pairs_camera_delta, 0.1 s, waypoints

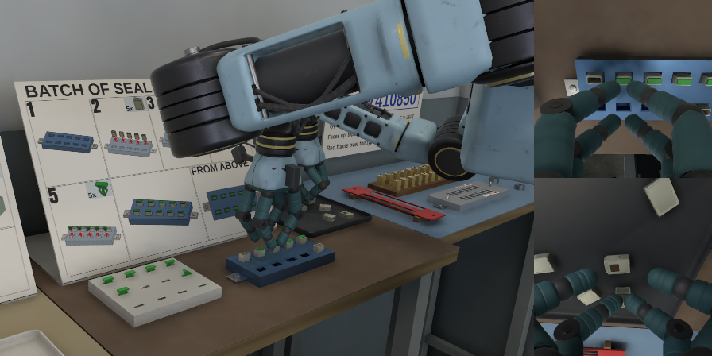R 75 40 1217, 2 92 39, -76 -24 60, 37, tips 19 -26 111, 19 27 111, -19 8 129, -19 -8 128. L 2 90 913, -8 96 27, 73 -13 67, 5, tips 19 11 131, 19 -10 131, -19 -10 131, -19 10 131. Base. Camera 394, 8 -96 -27

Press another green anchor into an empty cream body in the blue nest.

R: position x=+16 y=-5 z=-38 rotation rx=+1.5 ry=-16.1 rz=-5.3 grip=-1 thumb thumb_x=+0 thumb_y=+0 thumb_z=+0 index index_x=+0 index_y=-1 index_z=-1 middle middle_x=+0 middle_y=-3 middle_z=-1 ring ring_x=+0 ring_y=+3 ring_z=-1 | L: position x=-16 y=-7 z=-11 rotation rx=+0.1 ry=+0.0 rz=+0.2 grip=+1 thumb thumb_x=+0 thumb_y=+1 thumb_z=+0 index index_x=+0 index_y=+0 index_z=+0 middle middle_x=+0 middle_y=-1 middle_z=+0 ring ring_x=+0 ring_y=+1 ring_z=+0 | base forward=+0 left=+0 turn_left=+0.0
